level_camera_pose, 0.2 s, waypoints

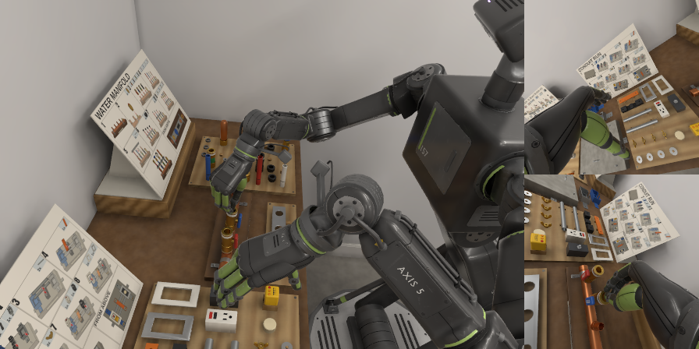R -28 693 698, 0 100 0, -68 0 -74, 0, tips 16 43 124, 23 54 124, 6 48 123, -10 40 65, -21 39 58. L 37 522 355, 0 100 0, 100 0 8, 96, tips 15 12 123, 21 -106 124, 4 -106 125, -13 -107 122, -28 -104 102. Base. Camera 1635, 5 64 77, 100 -8 0
R493673425500600500432500426000t500500500i500500500m500500500r500500500l500500500 L509630339500600500600500508096t500500500i500500500m500500500r500500500l500500500 B500500500

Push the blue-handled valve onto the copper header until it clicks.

R494678425501600500432501426000t500502499i500499500m500500501r500500497l501500497 L509631339500600500600500508096
